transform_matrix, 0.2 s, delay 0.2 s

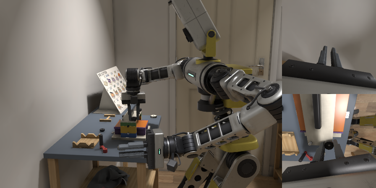R 351 -144 114, 0 0 -100, -100 0 0, 27. L 429 369 169, 100 0 0, 0 0 100, 13. Base. Camera 457 1155 511, -11 -97 -21, -99 11 -2
right matrix: 0.001 -1.000 0.001 0.351 -1.000 -0.001 0.004 -0.144 -0.004 -0.001 -1.000 0.114; gripper: 0.027
left matrix: -0.004 0.000 1.000 0.429 1.000 0.000 0.004 0.369 0.000 1.000 0.000 0.169; gripper: 0.013
base: 0.000 0.000 0.000

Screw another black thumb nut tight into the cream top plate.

right matrix: 0.616 -0.788 -0.003 0.351 -0.788 -0.616 0.001 -0.145 -0.003 0.002 -1.000 0.113; gripper: 0.042
